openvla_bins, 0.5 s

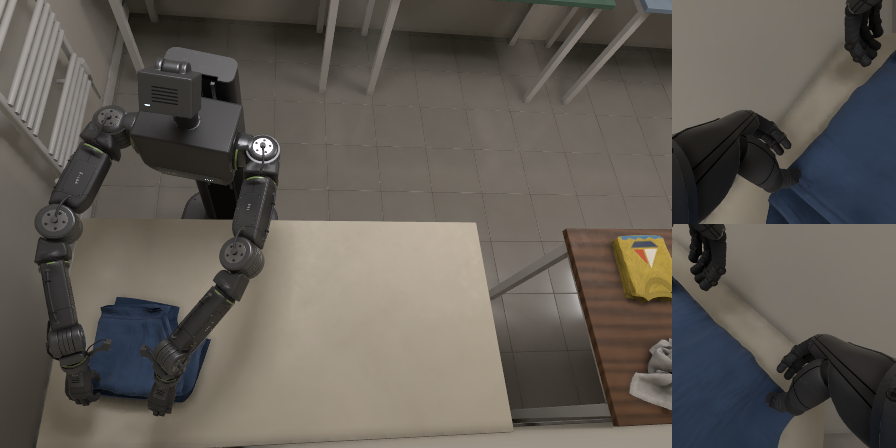R -649 442 1230, -8 40 91, 6 92 -39, 27, tips 13 19 105, 18 59 105, 3 58 105, -10 59 102, -23 61 91. L -476 472 1241, -17 38 91, 29 -86 42, 26, tips 13 -20 104, 18 -59 105, 3 -59 105, -10 -59 102, -23 -61 92. Base. Camera 1445, 12 -40 -91

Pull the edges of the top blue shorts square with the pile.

132 107 107 128 128 128 102 128 126 128 128 130 128 128 130 128 128 131 128 128 131 128 133 106 107 128 128 128 101 128 131 128 129 124 128 128 126 128 128 125 128 128 126 128 128 128 128
